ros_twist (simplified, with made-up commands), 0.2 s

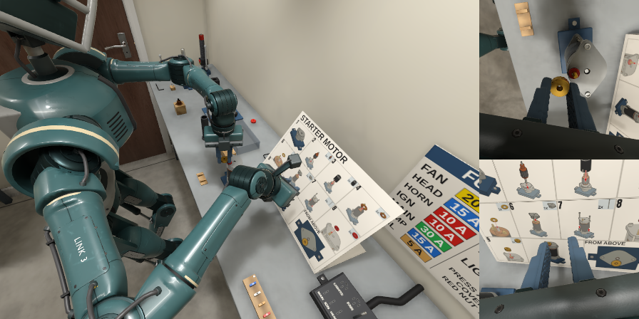R 533 -331 197, 75 19 -64, 24 -97 -1, 24. L 402 -140 169, 0 0 -100, 96 -28 0, 21. Base. Camera 252 -613 673, 28 64 -71, 93 -37 3

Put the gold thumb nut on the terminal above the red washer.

right_twist: {linear: {x: 0.000, y: 0.000, z: 0.000}, angular: {x: 0.00, y: 0.00, z: 0.00}}
right_gripper: {position: 0.024}
left_twist: {linear: {x: 0.068, y: 0.017, z: -0.006}, angular: {x: 0.04, y: -0.02, z: 0.00}}
left_gripper: {position: 0.016}
cmd_vel: {linear: {x: 0.000, y: 0.000}, angular: {z: 0.00}}
